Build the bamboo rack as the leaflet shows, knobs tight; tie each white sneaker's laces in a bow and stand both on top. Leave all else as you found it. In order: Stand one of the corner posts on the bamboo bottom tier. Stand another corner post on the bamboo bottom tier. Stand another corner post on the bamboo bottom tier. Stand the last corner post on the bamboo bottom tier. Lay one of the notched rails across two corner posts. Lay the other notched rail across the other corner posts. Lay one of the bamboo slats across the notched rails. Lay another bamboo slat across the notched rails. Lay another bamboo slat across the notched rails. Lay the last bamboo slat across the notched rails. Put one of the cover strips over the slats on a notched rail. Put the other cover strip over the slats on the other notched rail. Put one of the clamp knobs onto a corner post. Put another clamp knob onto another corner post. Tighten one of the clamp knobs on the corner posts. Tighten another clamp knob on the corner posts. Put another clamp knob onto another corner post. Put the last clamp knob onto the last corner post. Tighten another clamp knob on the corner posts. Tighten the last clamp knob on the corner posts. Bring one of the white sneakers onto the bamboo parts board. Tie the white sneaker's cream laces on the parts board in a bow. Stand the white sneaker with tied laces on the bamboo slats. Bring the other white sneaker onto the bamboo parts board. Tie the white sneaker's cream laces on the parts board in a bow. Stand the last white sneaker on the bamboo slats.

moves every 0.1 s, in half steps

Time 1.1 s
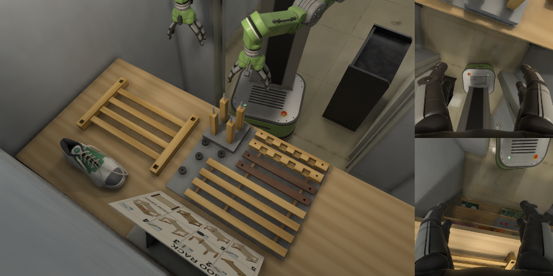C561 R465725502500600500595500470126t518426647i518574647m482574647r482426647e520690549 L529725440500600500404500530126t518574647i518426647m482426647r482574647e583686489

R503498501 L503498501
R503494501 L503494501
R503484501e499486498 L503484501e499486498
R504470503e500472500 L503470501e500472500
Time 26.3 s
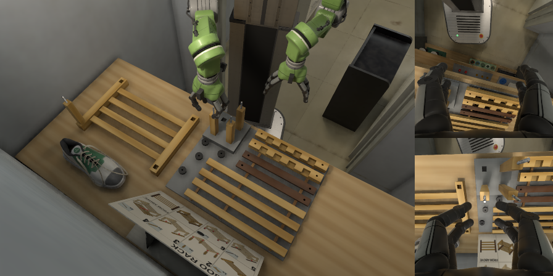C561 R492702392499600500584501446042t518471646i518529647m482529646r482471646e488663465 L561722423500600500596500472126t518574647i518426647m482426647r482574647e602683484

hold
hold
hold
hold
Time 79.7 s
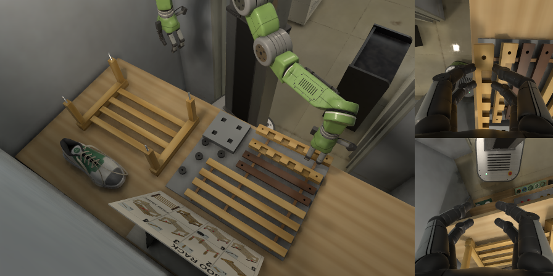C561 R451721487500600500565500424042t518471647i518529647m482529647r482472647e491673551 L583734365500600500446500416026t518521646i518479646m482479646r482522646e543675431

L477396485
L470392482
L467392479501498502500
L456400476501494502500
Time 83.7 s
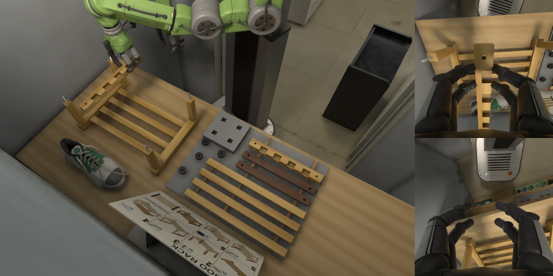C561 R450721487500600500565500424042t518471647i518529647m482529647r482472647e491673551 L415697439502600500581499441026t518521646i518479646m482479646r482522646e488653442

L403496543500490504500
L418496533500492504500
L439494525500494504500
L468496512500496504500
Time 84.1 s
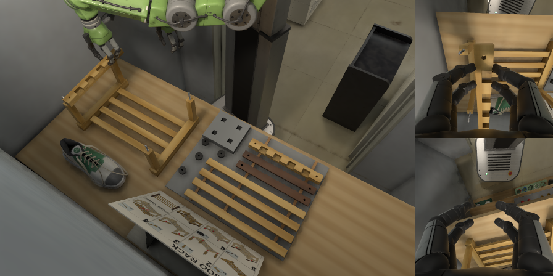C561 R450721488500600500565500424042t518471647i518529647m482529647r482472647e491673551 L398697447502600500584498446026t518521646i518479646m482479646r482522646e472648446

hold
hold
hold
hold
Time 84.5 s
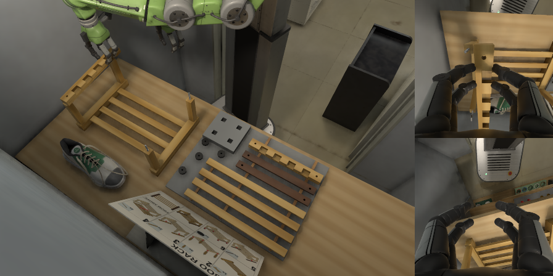C561 R451721487500600500565500424042t518471647i518529647m482529647r482472647e491673551 L396697448500600500585500447026t518521646i518479646m482479646r482522646e471648446

L500498500499500503500
L493498504
L482500514500502500500
L471502522
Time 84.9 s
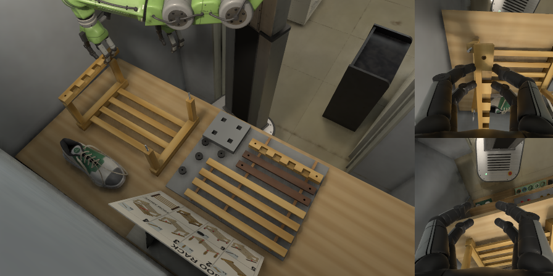C561 R450721487500600500565500424042t518471647i518529647m482529647r482472647e491673551 L393697449500600500584500446026t518521646i518479646m482479646r482522646e470647447

L465504525501502502500
L473506521
L484510513499502503500
L496512505
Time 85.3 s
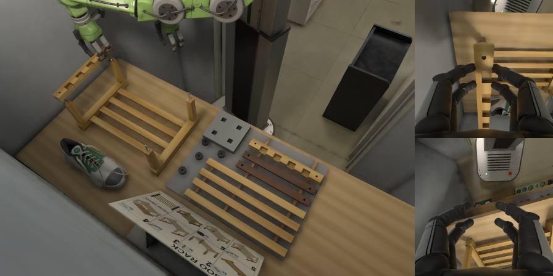C561 R450721488500600500565500424042t518471647i518529647m482529647r482472647e491673551 L387699454500600500584500445026t518521646i518479646m482479646r482522646e464644449

L501512502
L503508501
L504506500i500526489r500476490
hold
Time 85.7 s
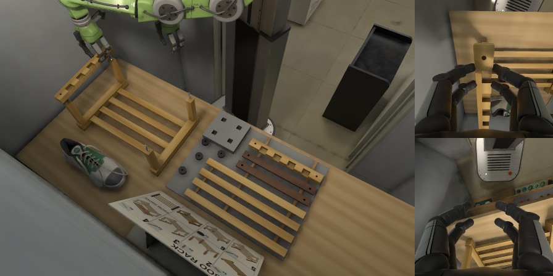C561 R451721487500600500565500424042t518471647i518529647m482529647r482472647e491673551 L387701454499600500584501445026t518521646i518479646m482479646r482522646e464644449

Lt500482493i500527488m500525489r500474489
hold
L504498498
L504486500
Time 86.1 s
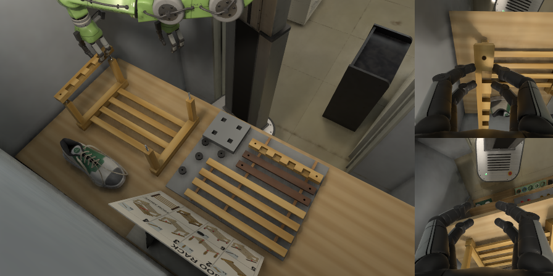C561 R450721487500600500565500424042t518471647i518529647m482529647r482472647e491673551 L387701454500600501584501445026t518521646i518479645m482479646r482521646e464644449

L504486500
L501494502
L501506502
L503510501
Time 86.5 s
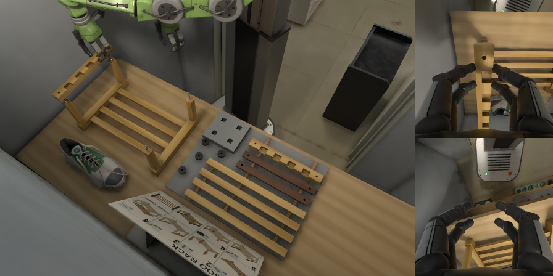C561 R450721487500600500565500424042t518471647i518529647m482529647r482472647e491673551 L387700454500600500584501445026t518521646i518479645m482479646r482521646e464644449

L504510498
L504506498
hold
hold
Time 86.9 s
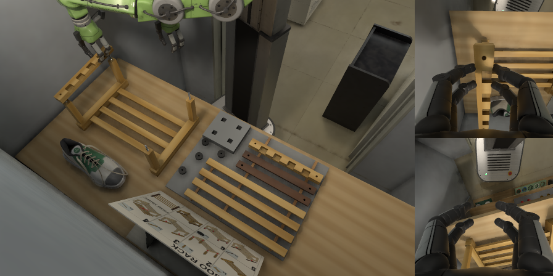C561 R451721487500600500565500424042t518471647i518529647m482529647r482472647e491673551 L387701454500600501584501445026t518521646i518479645m482479646r482521646e464644449

L504492500i500528489m500526489r500473488
L504482500
L505488497
L507502496
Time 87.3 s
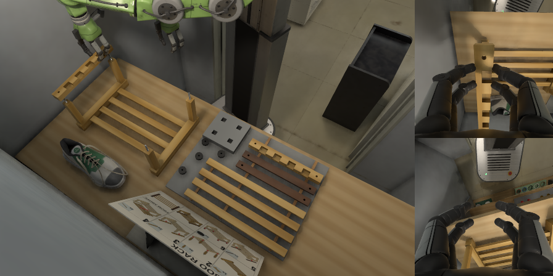C561 R450721487500600500565500424042t518471647i518529647m482529647r482472647e491673551 L387699454500600500584501445026t518521646i518479646m482479646r482521646e464644449

L508510498
L504510500
L503506501
Li500527489m500525489r500474489
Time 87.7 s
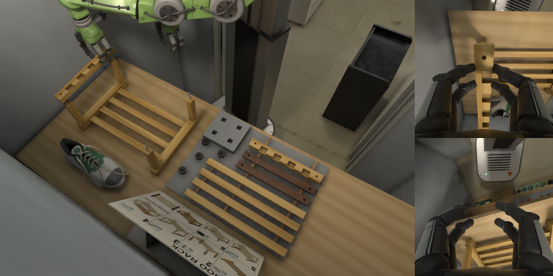C561 R451721487500600500565500424042t518471647i518529647m482529647r482472647e491673551 L387701454500600500584500445026t518521646i518479646m482479646r482521646e465645449

hold
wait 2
L504498498
L508498498
hold
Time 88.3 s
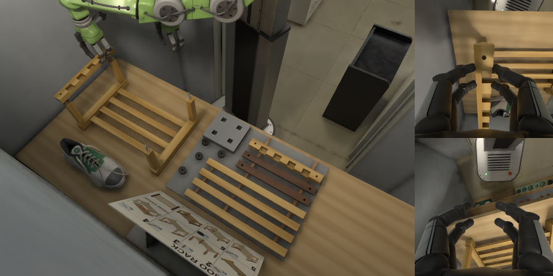C561 R450721487500600500565500424042t518471647i518529647m482529647r482472647e491673551 L387702454500600500584501445026t518521646i518479646m482479646r482521646e465646449

hold
hold
L502506499
L502516499
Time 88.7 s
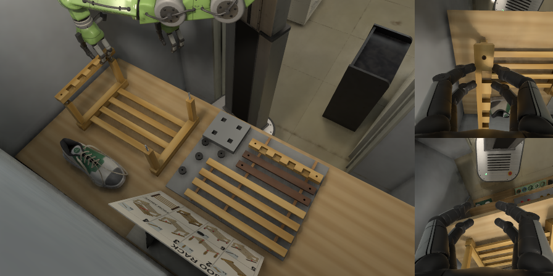C561 R450721487500600500565500424042t518471647i518529647m482529647r482472647e491673551 L388703454500600500584500445026t518521646i518479646m482479646r482521646e465646449

L504522500
L504522500
L503522501
L502520499
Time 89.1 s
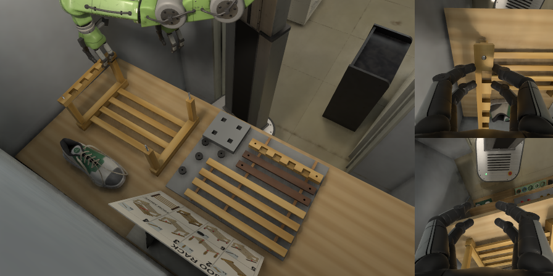C561 R450721487500600500565500424042t518471647i518529647m482529647r482472647e491673551 L388708454500600500584500445026t518521646i518479646m482479646r482521646e465648449

L504512500
hold
hold
L503500501t500487495i500520492m500519492r500480492
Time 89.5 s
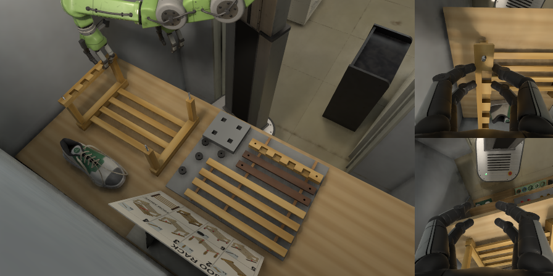C561 R450721487500600500565500424042t518471647i518529647m482529647r482472647e491673551 L388709454499600500584501445026t518521646i518479646m482479646r482521646e465649449

Lt500495499i500507498m500507498r500493498
Lt500501500i500499500m500499500r500501500
Lt500501500i500499500m500499500r500501500
Lt500502500i500499500m500499500r500501500
Lt500502500i500498500m500498500r500502500
L504498498502500499500t500503500i500497500m500497500r500503500
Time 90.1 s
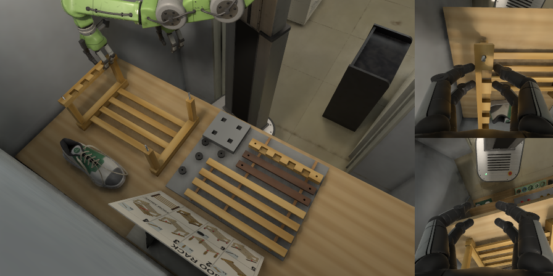C561 R450721487500600500565500424042t518471647i518529647m482529647r482472647e491673551 L388709454499600500584501445033t518524646i518476646m482476646r482525646e465649449

hold
L504498498500500500500t500502500i500498500m500497500
Lt500502500r500501500
Li500499500r500501500
L503498501m500499500
L503496501i500499500
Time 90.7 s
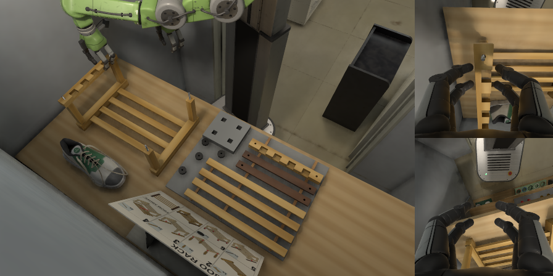C561 R450721487500600500565500424042t518471647i518529647m482529647r482472647e491673551 L388709454500600500584500445039t518528646i518473646m482473646r482527646e465649448

L503490501
L504482500
L504470500
L505462497e498482501
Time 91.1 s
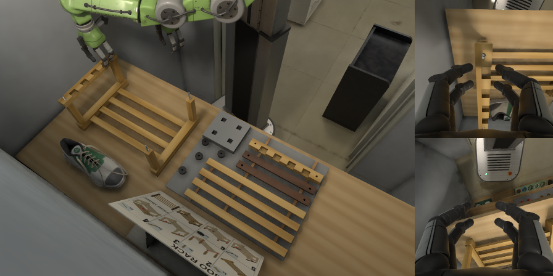C561 R450721487500600500565500424042t518471647i518529647m482529647r482472647e491673551 L388705454500600500584501445039t518528646i518472646m482473646r482527646e465648449

L519458485500494500500
L539460471500488500500
L563476452500482500500
L581490435500476500500
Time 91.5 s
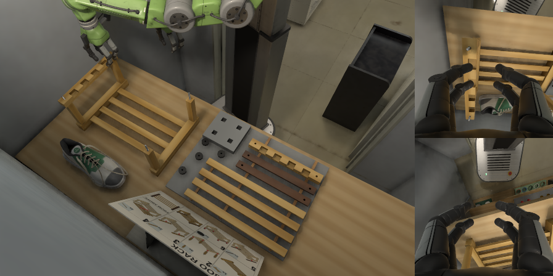C561 R450721488500600500565500424042t518471647i518529647m482529647r482472647e491672551 L397698446499600500589501454039t518528646i518472646m482473646r482527646e472650446

L590498426501472497500
L590500426501472497500
L588500427499472498500
L588502427498472496500
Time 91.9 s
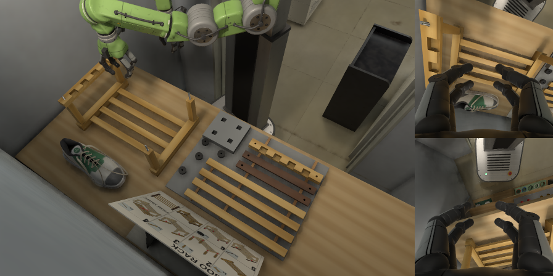C561 R451721487500600500565500424042t518471647i518529647m482529647r482472647e492672551 L415698430498600501596502472039t518528646i518472646m482473646r482527646e487658439

L588500426498470496500
L588502423500470496500
L585500420501470497500
L584500418499472498500
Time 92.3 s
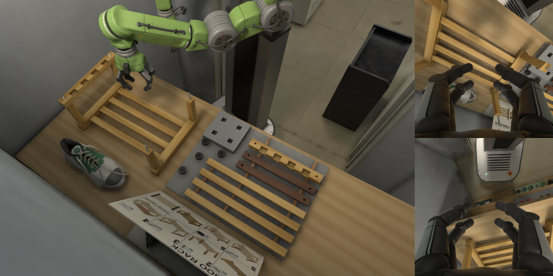C561 R451721487500600500565500424042t518471647i518529647m482529647r482472647e492672551 L432698414498600501600502493039t518528646i518472646m482473646r482527646e501661435

L580502416499472498500
L577502413498470496500
L576500411499470498500
L576500411499472498500
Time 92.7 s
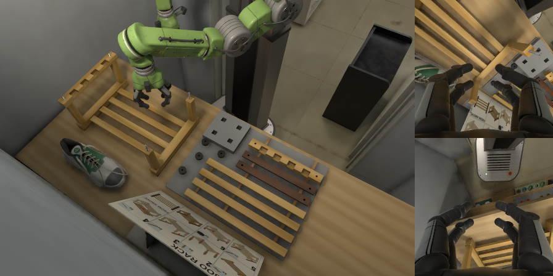C561 R451721487500600500565500424042t518471647i518529647m482529647r482472647e492672551 L448698396498600501599502514039t518528646i518472646m482473646r482527646e511662431

L577500413499472498500
L578502415499472498500
L581502418499474498500
L583500421499474498500
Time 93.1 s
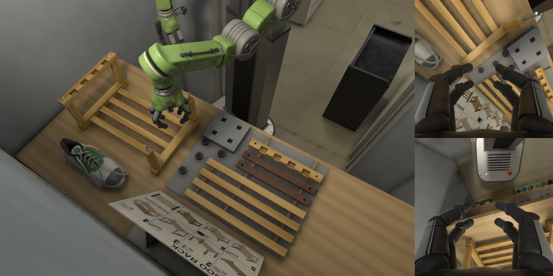C561 R451721487500600500565500424042t518471647i518529647m482529647r482472647e492672551 L464699377499600501594501533039t518528646i518472646m482473646r482527646e516663427

L585498425499474498500
L587500428499474498500
L590500431499476498500
L592500434499476498500
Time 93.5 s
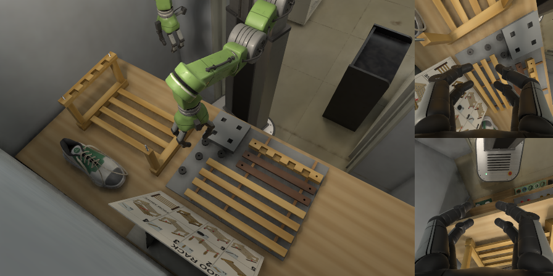C561 R451721487500600500565500424042t518471647i518529647m482529647r482472647e492672551 L482699362499600501587501550039t518528646i518472646m482473646r482527646e521662423

L595500440499474498500
L597500448499474498500
L592500473499476498500
L581500496499480498500
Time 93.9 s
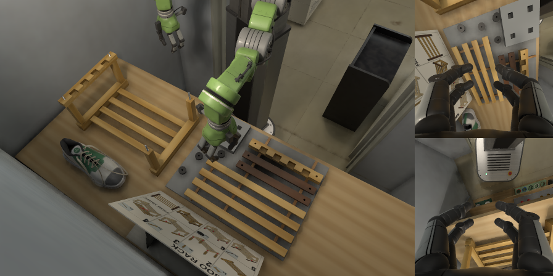C561 R451721487500600500565500424042t518471647i518529647m482529647r482472647e492672551 L501699353499600501576500565039t518528646i518472646m482473646r482527646e526662420

L550498506
hold
L502498504499500498500
L498500501
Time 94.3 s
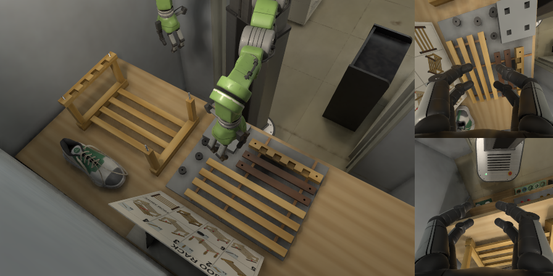C561 R451721487500600500565500424042t518471647i518529647m482529647r482472647e492672551 L505699353499600500575501567039t518528646i518472646m482473646r482527646e528663422

hold
B500500501
B501500510
B504500527
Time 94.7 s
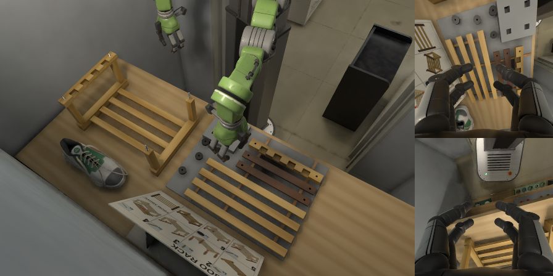C561 R451721486500600500567500426042t518471647i518529647m482529647r482472647e491672551 L508699353499600500573500568039t518528646i518472646m482473646r482527646e529663422

B506499545
B507499557
B508499562
B508499560
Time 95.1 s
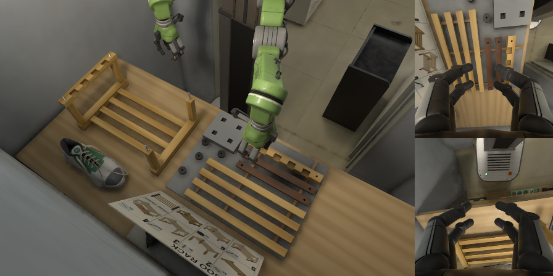C561 R450721473500600500578500438042t518471647i518529647m482529647r482472647e480672544 L529699351499600500561500579039t518528646i518472646m482473646r482527646e537663422

B507499550
B505500535
B502500517
hold
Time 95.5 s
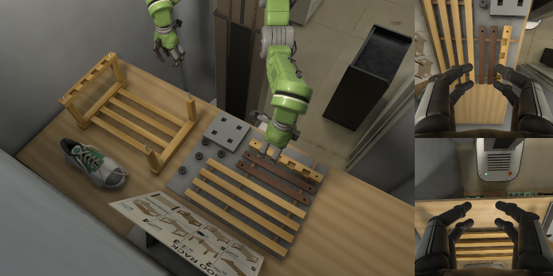C561 R451721466500600500583500445042t518471647i518529647m482529647r482472647e473672539 L540699351499600500554500584039t518528646i518472646m482473646r482527646e543663424

hold
hold
hold
hold
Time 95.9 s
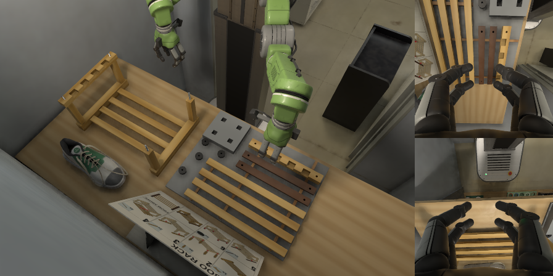C561 R451721467500600500583500445042t518471647i518529647m482529647r482472647e473672539 L539699352499600500554500584039t518528646i518472646m482473646r482527646e543663424

hold
hold
hold
hold
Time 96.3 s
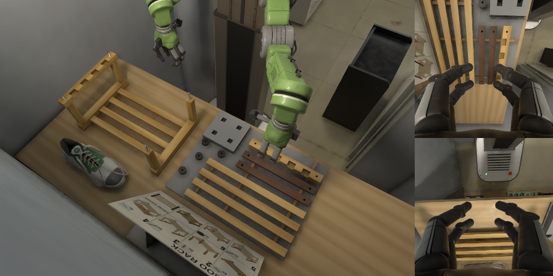C561 R451721466500600500583500445042t518471647i518529647m482529647r482472647e473672539 L539699352499600500554500584039t518528646i518472646m482473646r482527646e543663424

L500516513
L499536525e501520529
L501554542e502524551
L502564555e502528564
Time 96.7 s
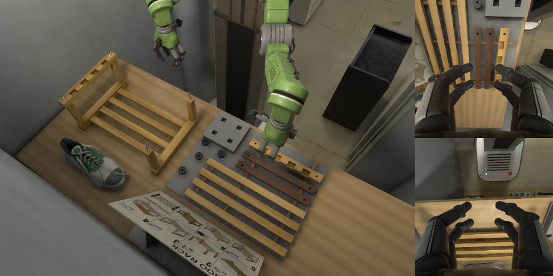C561 R451721466500600500583500445042t518471647i518529647m482529647r482472647e473672539 L540707358499600500554500584039t518528646i518472646m482473646r482527646e543666430

L501570563
L502572564
L502572564
L502568560
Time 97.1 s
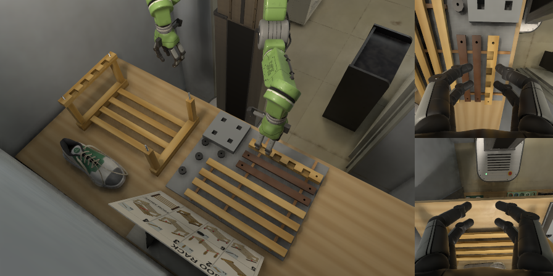C561 R451721467500600500583500445042t518471647i518529647m482529647r482472647e473673539 L540722371499600500554501584039t518528646i518472646m482473646r482527646e544674445

L501556549
L501542538
L501522520
hold
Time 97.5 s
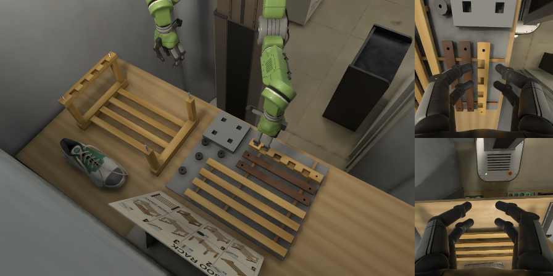C561 R451721467500600500583500445042t518471647i518529647m482529647r482472647e473673539 L540730378499600500554501584039t518528646i518472646m482473646r482527646e545678453

hold
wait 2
L498500501499500498500
L496500502
hold
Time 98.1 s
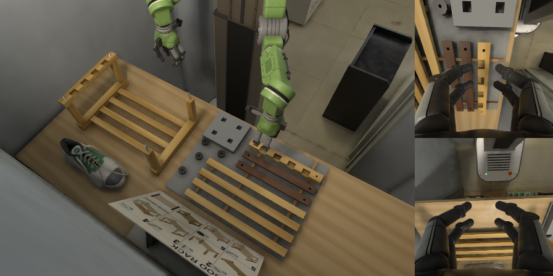C561 R451721466500600500583500445042t518471647i518529647m482529647r482472647e473673539 L540730378500600499554500584039t518528646i518472646m482473646r482527646e545678454

L500500500
hold
hold
L500524500
L500548500503502501500
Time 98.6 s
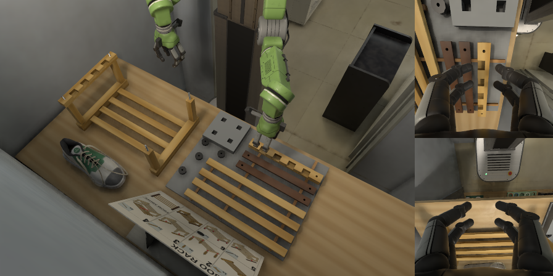C561 R451721467500600500583500445042t518471647i518529647m482529647r482472647e473673539 L540733378500600500554500584039t518528646i518472646m482473646r482527646e545678454

L500560500
L502560499500502500500
L502554499
L500542500
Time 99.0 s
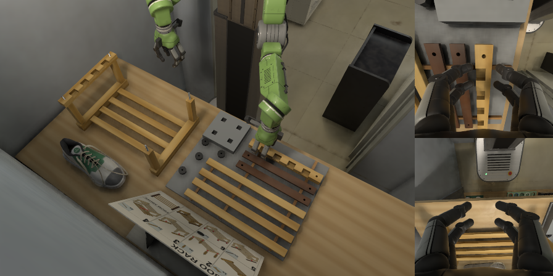C561 R451721466500600500583500445042t518471647i518529647m482529647r482472647e473673539 L540745377500600501555499583039t518528646i518472646m482473646r482527646e545682453

L500524500
hold
hold
hold
Lt500496500i500504500m500504500r500496500
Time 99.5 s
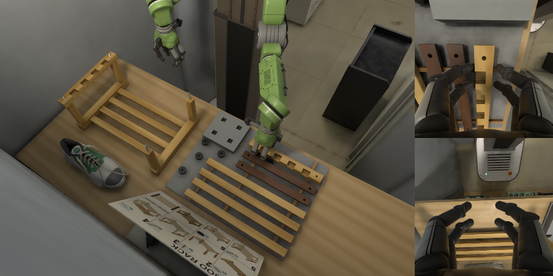C561 R451721466500600500583500445042t518471647i518529647m482529647r482472647e473673539 L540747377500600501555499583039t518528646i518472646m482473646r482527646e545683453

hold
Lt500496500i500504500
Lt500496500i500504500m500504500r500496500
Lt500496500i500504500m500504500
Lt500496499i500506499m500506499r500494499
Lt500488496i500518494m500518494r500482494
Lt500480491i500529487m500529487r500472487
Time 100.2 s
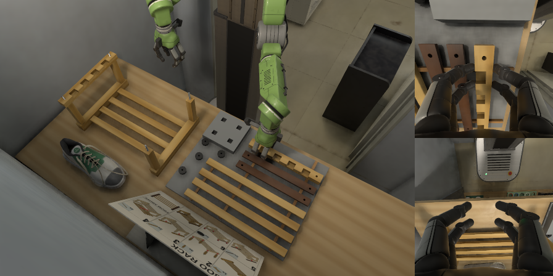C561 R451721466500600500583500445042t518471647i518529647m482529647r482472647e473673539 L540747377500600501555500583028t518521646i518478646m482478646r482522646e545683453

hold
Lt500482493i500526489m500526489r500475489
Lt500483493m500525489
L501490502m500526489
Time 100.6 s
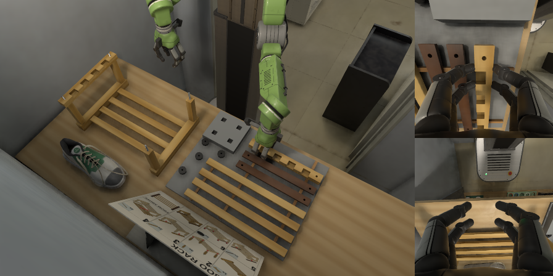C561 R451721466500600500583500445042t518471647i518529647m482529647r482472647e473673539 L540747377500600501555499583026t518520646i518479646m482479646r482521645e545683453

L501470502
L498448501
L497432499
Re500498500 L495420498e499490489
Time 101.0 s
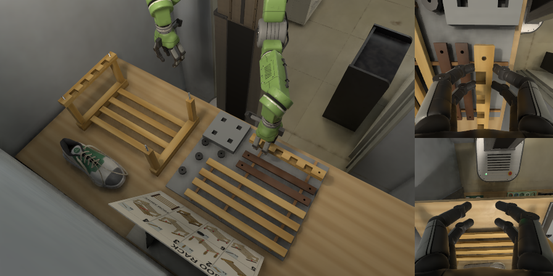C561 R451721466500600500583500445042t518471647i518529647m482529647r482472647e473673539 L540736377500600500555500583026t518520646i518479646m482479646r482521645e545681454

L490406494
L486396489
L482392491
L477394490502504499500e497456468
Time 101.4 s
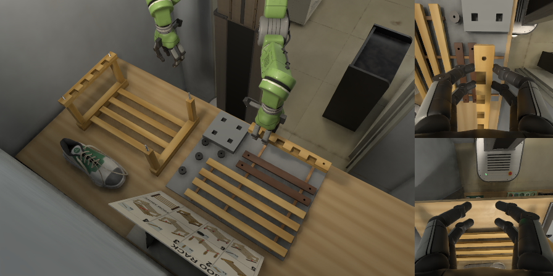C561 R451721466500600500583500445042t518471647i518529647m482529647r482472647e473673539 L537714376500600500555500583026t518520646i518479646m482479646r482521645e544675450

L474416489500510500500e497466468
L482456491500508500500
L494488497
hold
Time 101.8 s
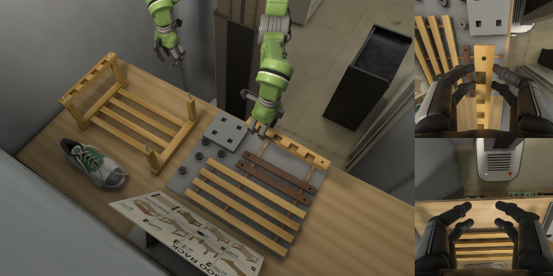C561 R451721466500600500583500445042t518471647i518529647m482529647r482472647e473672539 L534706374500600500559500581026t518520646i518479646m482479646r482521645e544670445

hold
hold
Re499510498 L494500480500504500500
Re499512498 L490502455500508500500e494496458
Re499508498 L485504427499514498500e491486435
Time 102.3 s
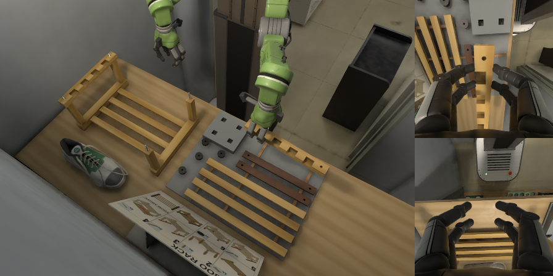C561 R451721467500600500583500445042t518471647i518529647m482529647r482472647e473673539 L533707370500600501561500579026t518520646i518479646m482479646r482521645e543670441

L481506406499518498500
L473506399497522499500
L467502405498528501500
L457496439498532501500
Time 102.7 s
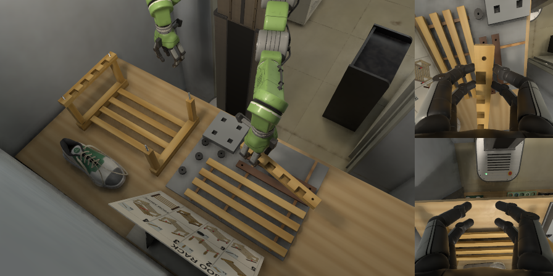C561 R451721466500600500583500445042t518471647i518529647m482529647r482472647e473673539 L527708350500600502573498568026t518520646i518479646m482479646r482521645e540667422

L451488478496536500500
L446482512496538500500
L442476532496538502500
L442476541498538501500
